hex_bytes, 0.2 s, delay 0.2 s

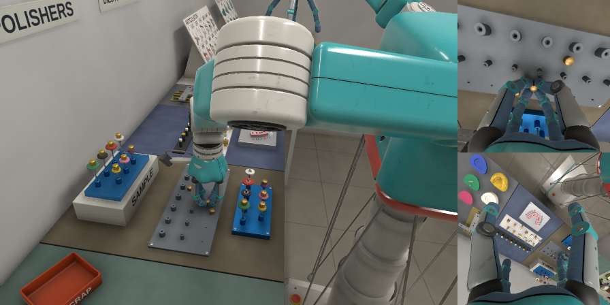R 175 159 884, 0 100 0, -26 0 -97, 126, tips 0 -73 123, 72 0 123, 0 72 123, -72 0 123. L -29 471 522, -1 100 0, -72 0 69, 9, tips 0 11 124, 11 0 125, 0 -12 125, -11 0 125. Camera 1341, 2 55 84, 100 -4 0

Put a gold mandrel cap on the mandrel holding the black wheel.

8008008008008008000008008008008008008008008008008008008007FB80174D8057FE82BFFF800800800800800800800800800800800800
